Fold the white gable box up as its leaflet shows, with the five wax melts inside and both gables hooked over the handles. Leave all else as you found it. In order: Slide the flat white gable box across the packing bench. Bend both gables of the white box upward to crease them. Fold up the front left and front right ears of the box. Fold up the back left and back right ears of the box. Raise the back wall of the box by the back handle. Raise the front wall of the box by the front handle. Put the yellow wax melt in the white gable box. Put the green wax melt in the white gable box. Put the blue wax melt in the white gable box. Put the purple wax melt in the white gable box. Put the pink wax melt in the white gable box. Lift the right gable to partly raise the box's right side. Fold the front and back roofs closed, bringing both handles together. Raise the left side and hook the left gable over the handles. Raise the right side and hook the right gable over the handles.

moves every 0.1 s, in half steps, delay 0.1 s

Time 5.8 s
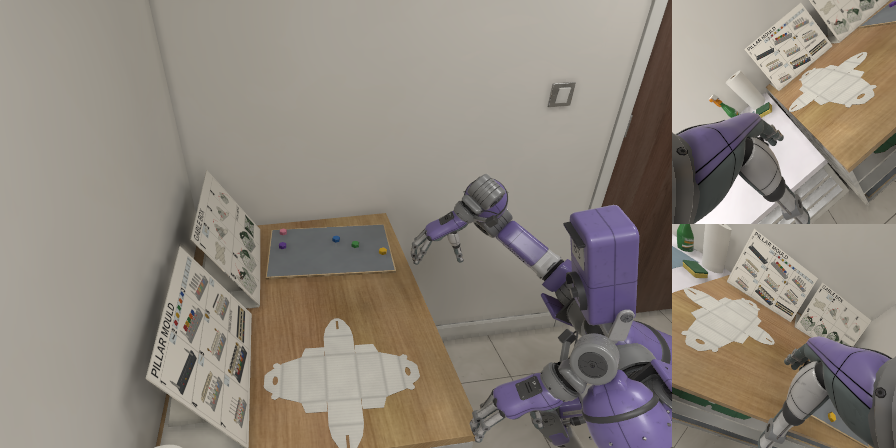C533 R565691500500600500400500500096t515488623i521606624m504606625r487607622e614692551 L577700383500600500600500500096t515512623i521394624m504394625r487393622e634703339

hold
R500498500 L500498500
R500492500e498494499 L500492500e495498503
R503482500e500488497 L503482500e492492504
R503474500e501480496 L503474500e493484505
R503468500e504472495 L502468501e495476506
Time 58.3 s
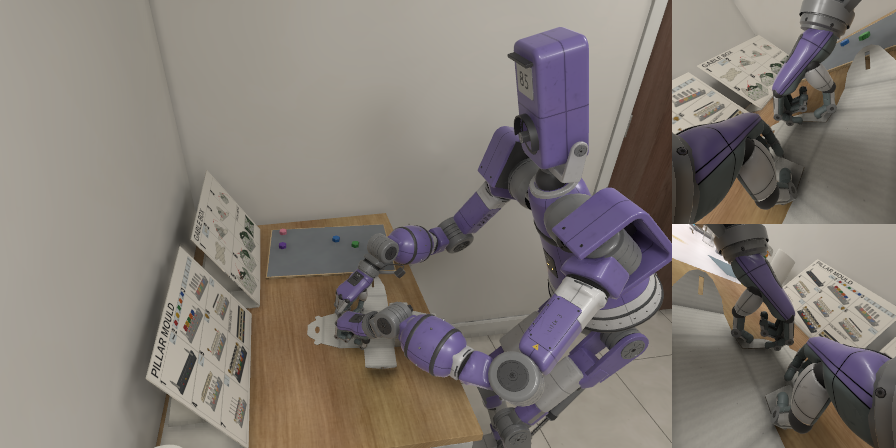C533 R504736493486598488424482437011t518529606i517565608m506544574r490541566e588709556 L504736470486598511578518441011t517471606i518435608m506456574r490460566e585689399

R522460510504468495500 L490454484493486489500
R541470494503466497500 L481464495495478491500
R553478479500464500500 L468476508496472492500
R555490470500462500500 L456490516498468490500
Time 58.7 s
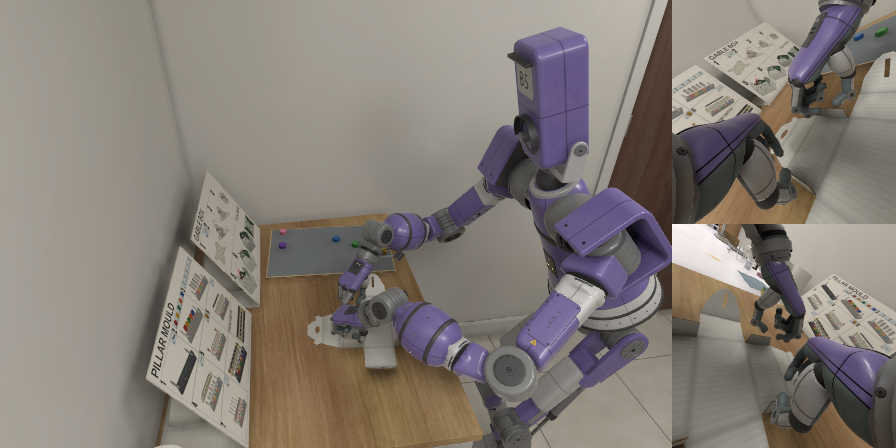C533 R509729495491599489439486422011t518529606i517565608m506544574r490541566e583704562 L502728467492600505585510448011t517471607i518435608m506456574r490460566e581685400

R547498471500462500500 L451496522496468489500
R538504472500462497500e492498494 L447498527496466489500
R529510474500462497500 L449500525496466492500
R523514475498462499500 L449500525496468492500
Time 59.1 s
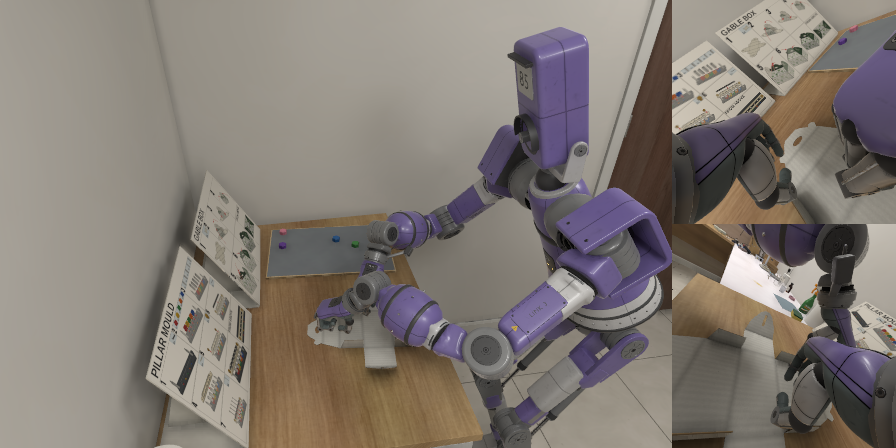C533 R519728489494599487463486408011t518529606i517565608m506544574r490541566e583703563 L492726471500600502595501470011t517471607i518435608m506456574r490460566e572683413

R522516476500464500500 L449500525498468490500
R522518476500466500500 L451506525496470492500
R519520480500470500500 L460514521495476493500e471464574
R514526483500476500500 L466526519498482496500e477464566
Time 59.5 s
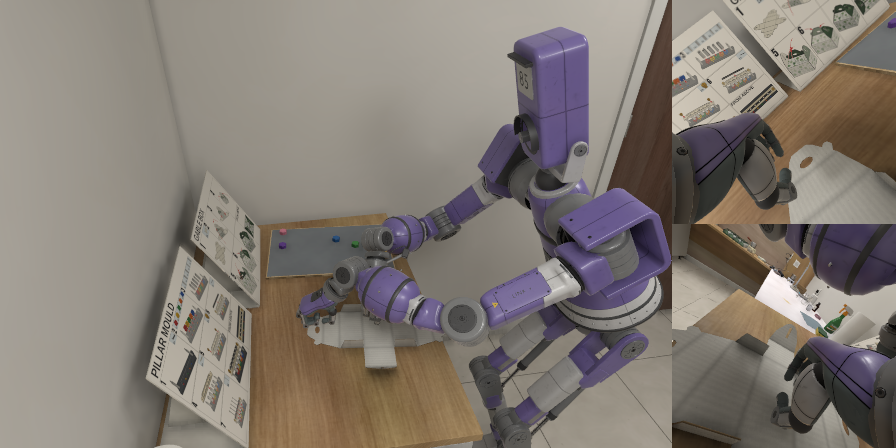C533 R524731483498599486489486402011t518529606i517565608m506544574r490541566e579702561 L482727476507600501600493493011t517471607i518435608m506456574r490460566e565678430

R508532491500486500500 L475538515e486476555
R503530497500494500500 L486542511500498500500e495484545
R502524501 L492538507e498490534
R500512500 L496528505e498492524
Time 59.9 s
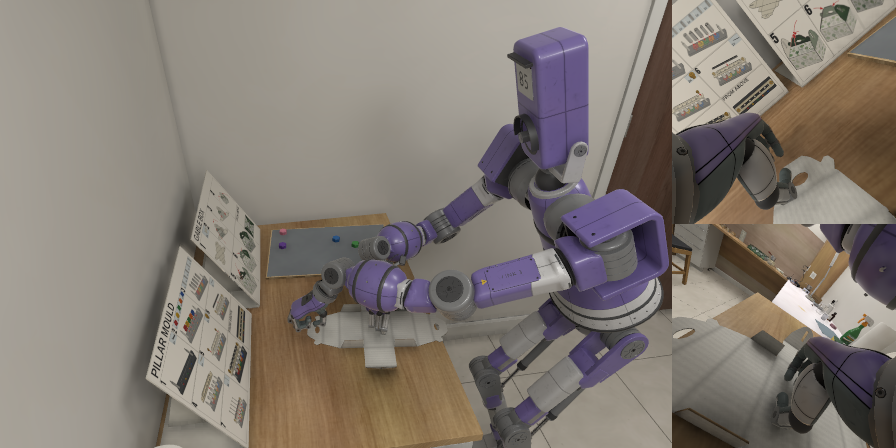C533 R527737481500599486501486401011t518529606i517565608m506544574r490541566e579703558 L477734480509600500600491501011t517471607i518435608m506456574r490460566e561672443

L499518502e500496513
R501506498t500500501 L497508500e499500504
Le500502500
R500506500 L500502500
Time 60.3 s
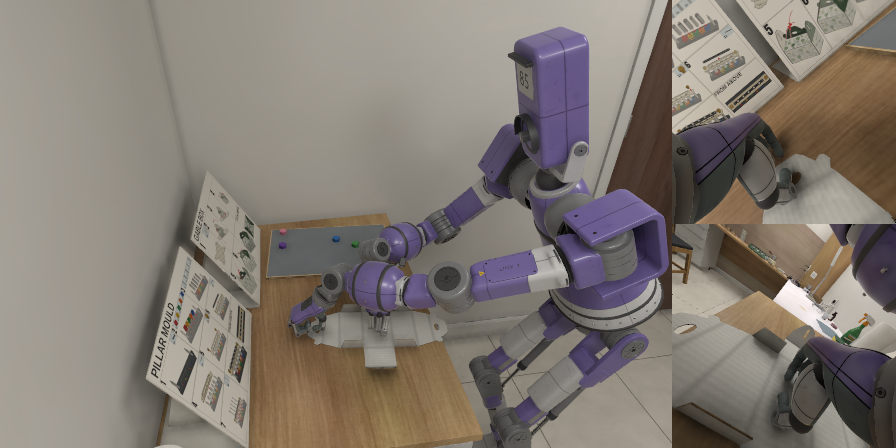C533 R527738481500599486502486401010t517529606i517565608m506544574r490541566e579703558 L476738480509600500600491501010t517471607i518436607m506456574r490460566e561670446

hold
Rt501499502
Li500499501
hold
L506502502
L512504507
